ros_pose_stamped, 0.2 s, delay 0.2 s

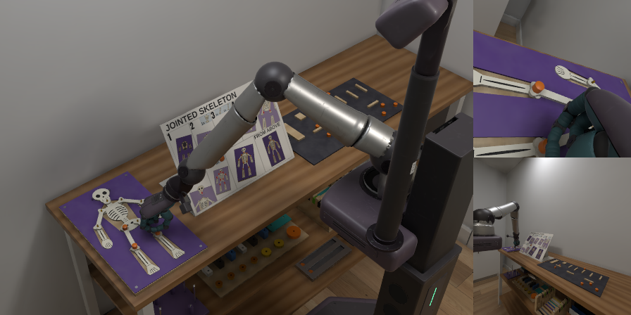R 485 463 29, -1 1 -100, 52 86 0, 0, tips 17 40 106, 19 50 107, 7 44 64, -10 41 57, -22 42 51. Base. Camera -560 1057 1364, 57 -49 -66, -65 -76 0
pose: {position: {x: 0.4853, y: 0.4632, z: 0.0292}, orientation: {x: -0.268, y: -0.963, z: -0.002, w: 0.004}}
gripper: {position: 0.0000}
thumb: {thumb_x: 0.0174, thumb_y: 0.0404, thumb_z: 0.1058}
index: {index_x: 0.0194, index_y: 0.0501, index_z: 0.1070}
middle: {middle_x: 0.0066, middle_y: 0.0441, middle_z: 0.0635}
ring: {ring_x: -0.0097, ring_y: 0.0409, ring_z: 0.0570}
little: {little_x: -0.0218, little_y: 0.0418, little_z: 0.0514}
base: {forward: 0.0000, left: 0.0000, turn_left: 0.000}

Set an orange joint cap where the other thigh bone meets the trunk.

pose: {position: {x: 0.4843, y: 0.4626, z: 0.0421}, orientation: {x: -0.268, y: -0.963, z: -0.001, w: 0.003}}
thumb: {thumb_x: 0.0203, thumb_y: 0.0595, thumb_z: 0.0933}
index: {index_x: 0.0234, index_y: 0.0340, index_z: 0.0945}
middle: {middle_x: 0.0066, middle_y: 0.0446, middle_z: 0.0634}
ring: {ring_x: -0.0102, ring_y: 0.0430, ring_z: 0.0557}
little: {little_x: -0.0215, little_y: 0.0419, little_z: 0.0512}
